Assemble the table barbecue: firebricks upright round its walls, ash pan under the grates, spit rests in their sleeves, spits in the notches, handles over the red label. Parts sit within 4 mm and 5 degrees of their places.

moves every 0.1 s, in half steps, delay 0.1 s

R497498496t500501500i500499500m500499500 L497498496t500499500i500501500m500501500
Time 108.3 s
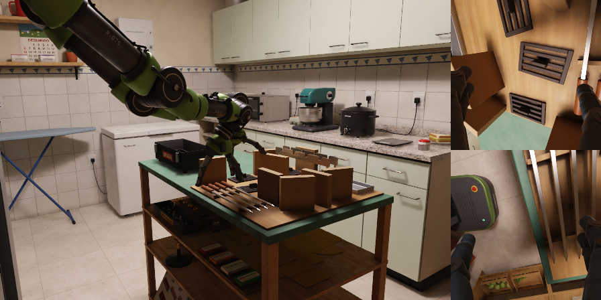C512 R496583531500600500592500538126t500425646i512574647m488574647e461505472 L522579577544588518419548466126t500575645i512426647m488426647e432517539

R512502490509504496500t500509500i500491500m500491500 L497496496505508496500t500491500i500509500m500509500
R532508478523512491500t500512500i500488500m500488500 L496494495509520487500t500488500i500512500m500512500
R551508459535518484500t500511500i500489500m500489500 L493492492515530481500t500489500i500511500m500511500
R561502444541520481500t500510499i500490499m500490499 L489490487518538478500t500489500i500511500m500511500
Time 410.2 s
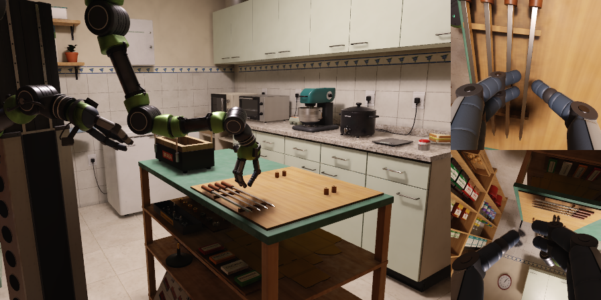C512 R439539468576560525447534578015t500483645i512516646m488516647e308534494 L520595553490599494584511554013t500516646i512486647m488486647e427536570

L500544496
L498528499
hold
hold
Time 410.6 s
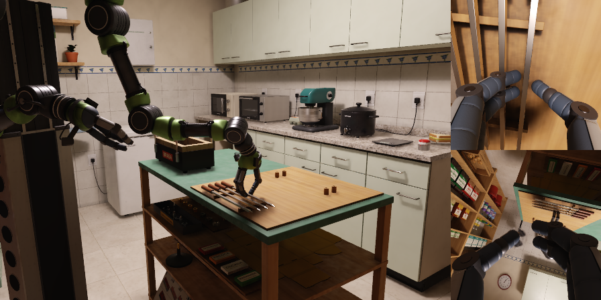C512 R438539468576560525447534578015t500483645i512516646m488516647e308534494 L521602552491599494584511554013t500516646i512486647m488485647e428536569

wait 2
L497500501t500495500i500505500m500505500
hold
Lt500495500i500505500m500505500
Lt500495500i500506500m500505500
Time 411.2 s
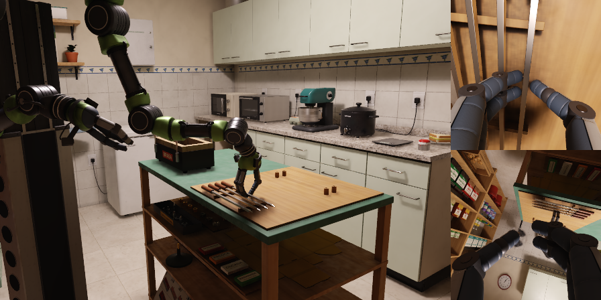C512 R438539468576560525447534578015t500483645i512516646m488516647e308534494 L521603552491599494584511554007t500513646i512489647m488488647e428536569

Lt500495498i500504498m500504498
Lt500485492i500512494m500512494
Lt500476486i500519490m500519490
Lt500474484i500521489m500521489
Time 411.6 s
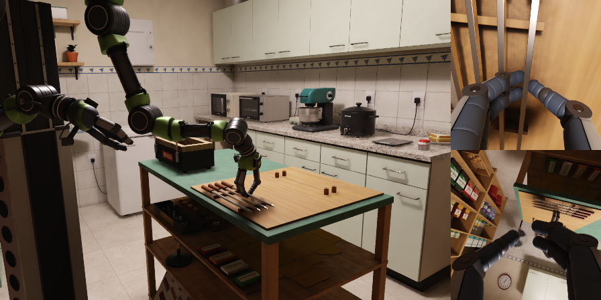C512 R438539468576560525447534578015t500483645i512516646m488516647e308534494 L521603552491599494584511554002t500510645i512491646m488491646e428536569

Li500521489
Lm500521489
Lt500476486i500522489
hold
L498488499
L498472499
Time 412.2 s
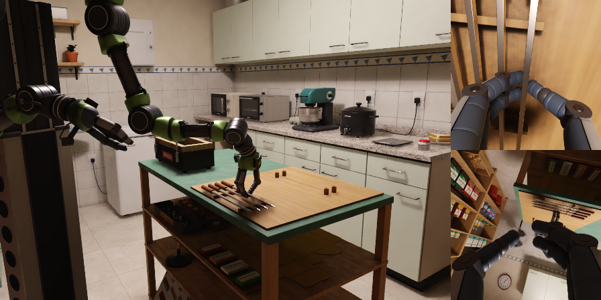C512 R438539468576560525447534578015t500483645i512516646m488516647e308534494 L521603552491599494584511554001t500508644i512491646m488491646e428536569

L498442499
L497408501
L499378502
L499362502
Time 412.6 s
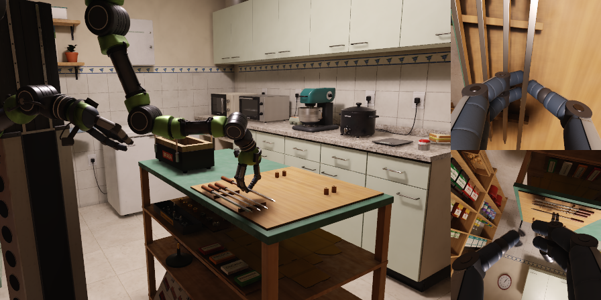C512 R439539468576560525447534578015t500483645i512516646m488516647e308534494 L521596552491599494584511554001t500508644i512491646m488491646e428536570

L497356501
L497356501
L495356504
L493360510500496500500
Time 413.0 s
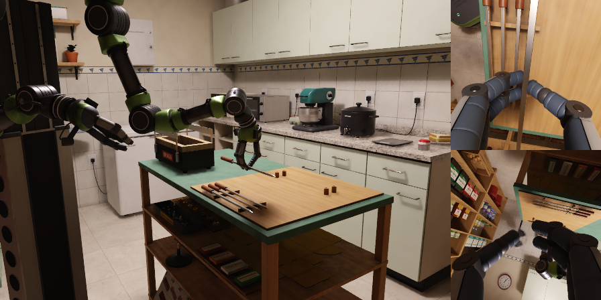C512 R438539468576560525447534578015t500483645i512516646m488516647e308534494 L521574552492599494584510554001t500508644i512491646m488491646e430535569

L478382534500488500500
L456422572499472502500
L436460606501460503500
L424484625501452503500
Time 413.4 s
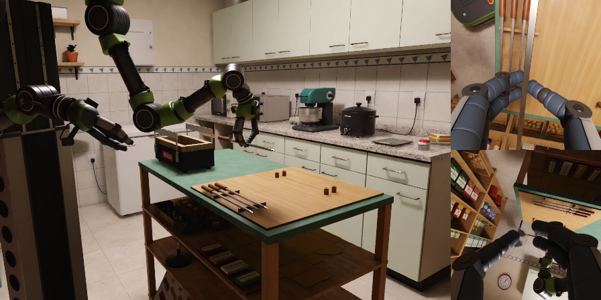C512 R439539468576560525447534578015t500483645i512516646m488516647e308534494 L519556556492599493581510558001t500508644i512491646m488491646e433534569

L420494632502450501500
L419498634500448500500
L418498636500448500500
L420498636499448502500
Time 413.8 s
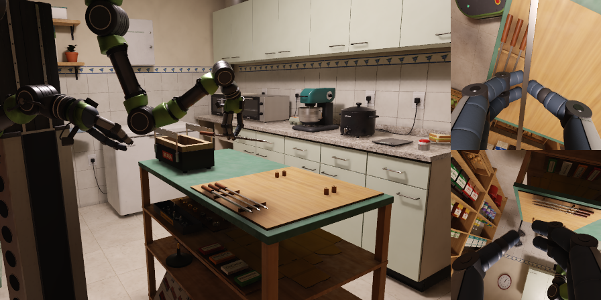C512 R438539468576560525447534578015t500483645i512516646m488516647e308534494 L507554576494599491563511577001t500508644i512491646m488491646e424538575

L418500636501448503500t500477487i500522488m500522489
L420500636502448501500
L418500636502448501500
L418498636502448501500
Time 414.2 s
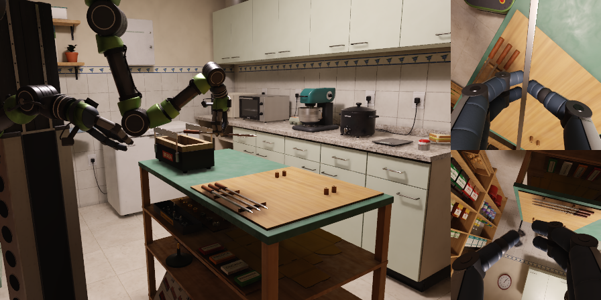C512 R439539468576560525447534578015t500483645i512516646m488516647e308534494 L495554597496599489539512591001t500509644i512491646m488491646e416540580

L418498636502448501500
L418500636502448501500
L418500636502448501500
L418500636502448501500
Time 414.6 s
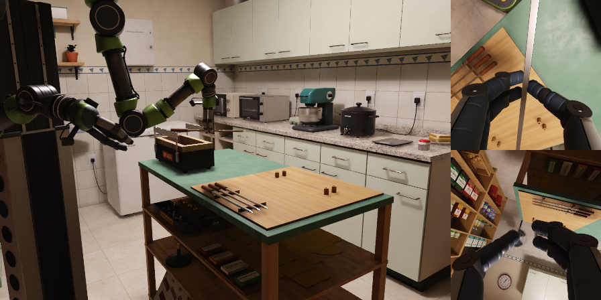C512 R438539468576560525447534578015t500483645i512516646m488516647e308534494 L483553618499599488512512599000t500509644i512491646m488491646e412540583

L418498636502448501500
L420500636502448501500
L420500636502448501500
L418500636502446501500
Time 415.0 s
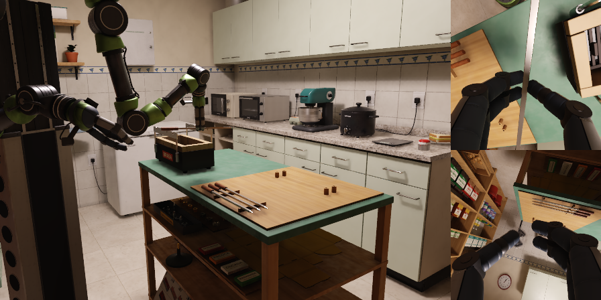C512 R438539468576560525447534578015t500483645i512516646m488516647e308534494 L471553639502599488485512598000t500509644i512491646m488491646e411540587

L418498636502446501500
L418498636502448501500
L432498613502456501500
L454498575
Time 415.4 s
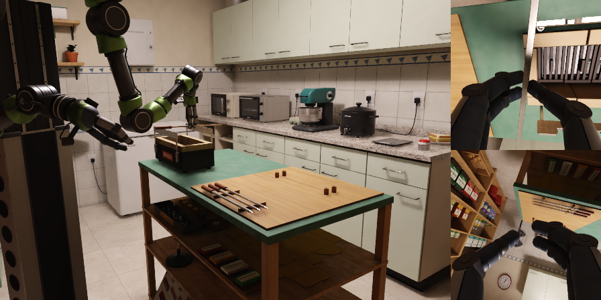C512 R438539468576560525447534578015t500483645i512516646m488516647e308534494 L459554660505599489458512590000t500509644i512491646m488491646e413539595

hold
hold
L495498502502498501500
hold
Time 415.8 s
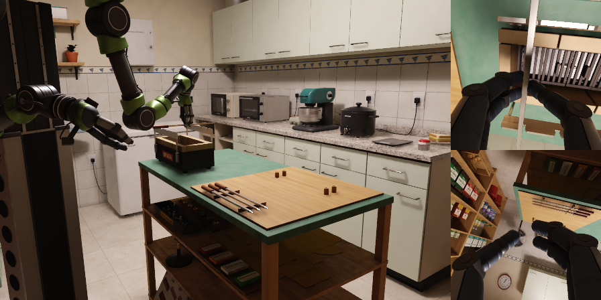C512 R438538468576560525447534577015t500483645i512516646m488516647e308534494 L454554670506599490447512584000t500509644i512491646m488491646e414537600

hold
L500516500
L500532500500498500500
L501540498
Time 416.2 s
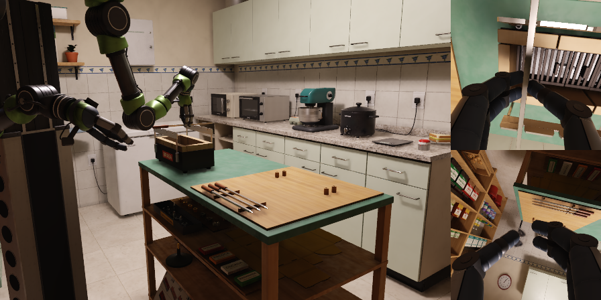C512 R438539468576560525447534578015t500483645i512516646m488516647e308534494 L454554670506599491447511584000t500509644i512491646m488491646e414537600

L499536497
L498528499
L498522499
L498516499
